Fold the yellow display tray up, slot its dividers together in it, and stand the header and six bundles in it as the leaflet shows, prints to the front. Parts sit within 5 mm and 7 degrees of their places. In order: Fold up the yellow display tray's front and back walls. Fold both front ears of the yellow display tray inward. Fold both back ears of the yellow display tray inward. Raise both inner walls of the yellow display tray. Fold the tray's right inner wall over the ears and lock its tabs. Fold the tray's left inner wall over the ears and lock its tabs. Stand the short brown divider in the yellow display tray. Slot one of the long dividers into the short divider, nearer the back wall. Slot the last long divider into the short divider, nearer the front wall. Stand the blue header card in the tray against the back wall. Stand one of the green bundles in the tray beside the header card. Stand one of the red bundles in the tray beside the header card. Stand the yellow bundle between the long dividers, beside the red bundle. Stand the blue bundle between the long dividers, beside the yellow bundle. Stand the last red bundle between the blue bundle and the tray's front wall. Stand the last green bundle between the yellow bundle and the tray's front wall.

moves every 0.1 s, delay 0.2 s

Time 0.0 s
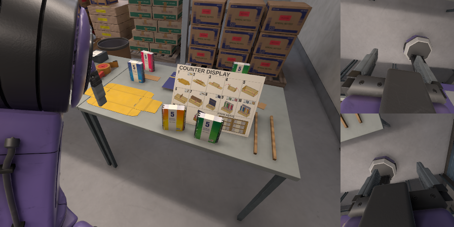C543 R634594298500600500590500457094e578516240 L434581354500600500590500457094e472512280 E526543

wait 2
R500500500 L499501499498500501500
L498504498495501502500e493499504
L496507497492502504500e487497507
L496510496488504506500e480496509
L500515496485508507500e476497513
L509520497483512507500e474499516
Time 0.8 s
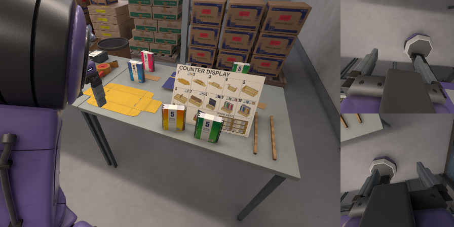C543 R634595298500600500590500457094e578516240 L434582354498600495590500456094e470512282 E526543

L520525497482517506500e474501519
L531527498483522504500e474503520
L539526498484526503500e473504521
L545522499487529501500e471506521
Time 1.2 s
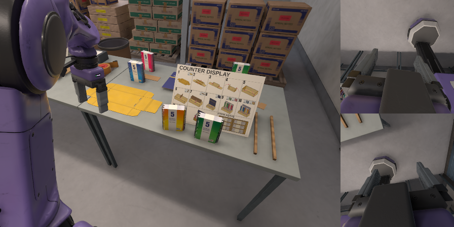C543 R634594298500600500590500457094e578516240 L436588353489597478584498446094e462511286 E526543

L549516501490530500500e470507521
L552509503493532499500e469509521
L557503503497532497500e469511521
L561501498499533494500e469512520
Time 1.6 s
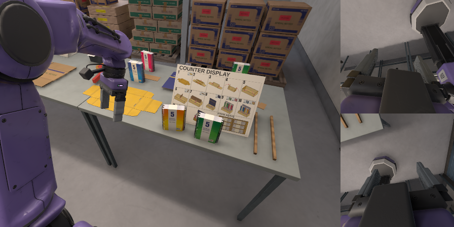C543 R634595298500600500590500457094e578516239 L450596352477592467563488423094e453513293 E526543

L565500491499533491500e471514520
L565501482498534488500e473516521
L562501475498533487500e474519521
L557499472499531486500e474520520
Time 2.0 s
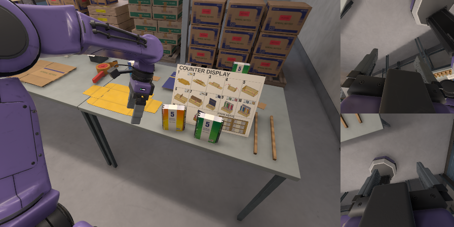C543 R634594298500600500590500457094e578516239 L469597352471592474530483406094e443517300 E526543

L551494472501529485500e474521519
L544488474503526484500e475521517
L537483478504522484500e476520514
L530481481505519485500e478518511
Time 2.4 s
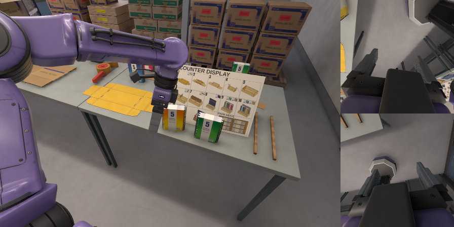C543 R634594298500600500590500457094e578516239 L489597344477596484491481402094e435523307 E526543

L524480485506515487500e481516509
L519481489506512489500e484514508
L514483492505509491500e487512506
L510487494504507493500e490509504
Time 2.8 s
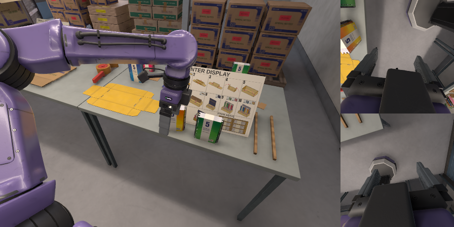C543 R634594298500600500590500457094e578516240 L500591338490599494466491406094e427529311 E526543

L506491497502504495500
hold
L501498499
hold
